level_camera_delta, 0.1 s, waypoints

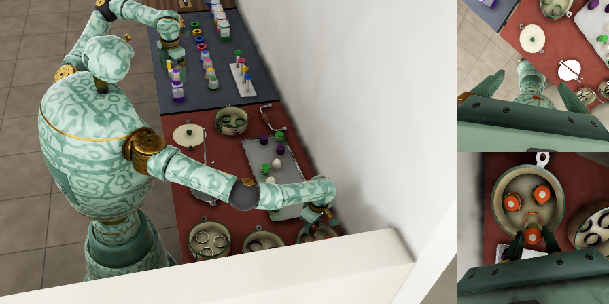R 314 1265 884, 1 100 0, -74 0 -67, 37. L -196 967 1381, 0 100 0, 67 0 -74, 110. Base. Camera 2134, 1 71 70, 100 -2 0

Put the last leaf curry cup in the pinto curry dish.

R500515500501499500499 L500501501500500500500 B500500500
